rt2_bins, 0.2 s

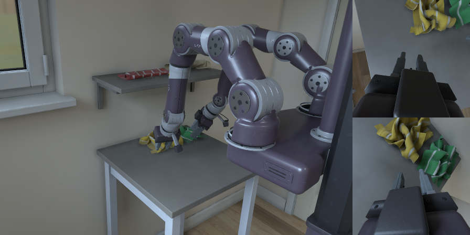R 551 -105 869, 54 14 -83, 68 -65 34, 42. L 516 109 871, 54 -22 -81, -38 -93 0, 31. Base. Camera -332 803 1407, 70 -63 -35, -66 -75 5

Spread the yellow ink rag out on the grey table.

0 134 130 128 115 128 146 140 128 128 128 128 128 128 170 128 128 128
